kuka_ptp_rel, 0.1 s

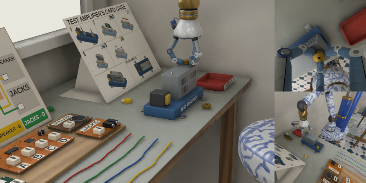R joints 31 19 40 103 -14 63 150, 489 12 111, 1 -1 -100, -72 -69 0, 27, tips 0 -22 133, 19 11 133, -18 10 133. Torso joints 408. Camera -461 1105 503, 70 -64 -32, -68 -73 -2

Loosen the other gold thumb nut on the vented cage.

PTP_REL {A1 0.18, A2 0.03, A3 0.11, A4 -0.03, A5 -0.02, A6 -0.04, A7 -0.91}
GRIP(21.3)
SET_thumb({thumb_x 0.0, thumb_y -5.1, thumb_z 0.3})
SET_index({index_x -1.4, index_y -1.7, index_z 0.0})
SET_middle({middle_x 1.3, middle_y -0.7, middle_z 0.0})
